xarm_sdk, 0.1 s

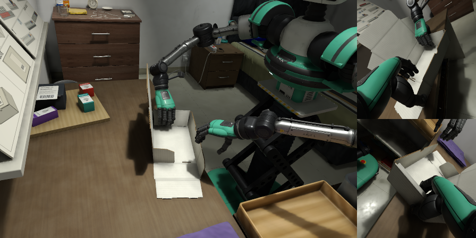R 497 -139 788, -1 -2 -100, -7 100 -2, 19, tips 14 33 124, 21 69 125, 4 65 125, -13 63 122, -28 65 109. L 437 142 871, 14 -18 -97, -53 81 -23, 57, tips 15 -11 124, 21 -83 125, 4 -83 126, -12 -83 121, -28 -85 109. Base. Camera 823 692 1402, -34 -75 -56, -93 34 11
right.set_servo_cartesian([497.2, -138.7, 787.5, -178.8, -0.4, -175.9])
right.set_gripper_position(167)
right.move_thumb(14.5, 33.0, 123.9)
right.move_index(21.4, 68.8, 125.3)
right.move_middle(4.2, 65.0, 124.8)
right.move_ring(-12.6, 62.8, 122.0)
right.move_little(-27.6, 65.1, 109.3)
left.set_servo_cartesian([436.7, 141.8, 870.7, -166.5, 1.1, -146.4])
left.set_gripper_position(505)
left.move_thumb(15.1, -10.8, 124.2)
left.move_index(20.8, -82.9, 125.2)
left.move_middle(3.9, -82.6, 125.6)
left.move_ring(-12.2, -83.3, 121.4)
left.move_little(-27.7, -85.2, 109.1)
base.move(0.0, 0.0, 0.0)

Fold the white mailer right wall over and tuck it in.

right.set_servo_cartesian([496.3, -137.7, 788.2, -178.9, -0.4, -176.7])
right.set_gripper_position(28)
right.move_thumb(15.3, 38.4, 122.3)
right.move_index(20.4, 62.9, 124.3)
right.move_middle(4.2, 64.7, 124.8)
right.move_ring(-12.6, 62.0, 122.0)
right.move_little(-27.6, 64.3, 109.4)
left.set_servo_cartesian([439.6, 175.0, 870.3, -166.0, 0.1, -150.5])
left.set_gripper_position(504)
left.move_thumb(15.1, -10.7, 124.2)
left.move_index(20.8, -83.1, 125.2)
left.move_middle(4.5, -83.1, 125.3)
left.move_ring(-12.2, -83.4, 121.5)
base.move(0.0, 0.1, 0.0)
